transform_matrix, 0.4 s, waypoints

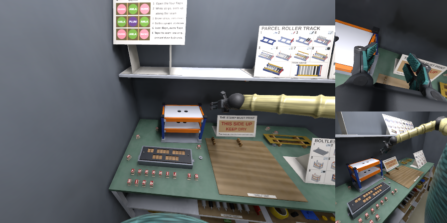R 858 -288 358, 77 6 -64, 8 -100 0, 79. Base. Camera 138 8 805, 81 8 -58, 10 -100 0
matrix: 0.635 0.078 0.769 0.858 0.046 -0.997 0.062 -0.288 0.771 -0.004 -0.637 0.358; gripper: 0.079
base: 0.000 0.000 0.000

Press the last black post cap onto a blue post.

matrix: 0.637 0.078 0.767 0.787 0.048 -0.997 0.062 -0.341 0.770 -0.003 -0.639 0.369; gripper: 0.090
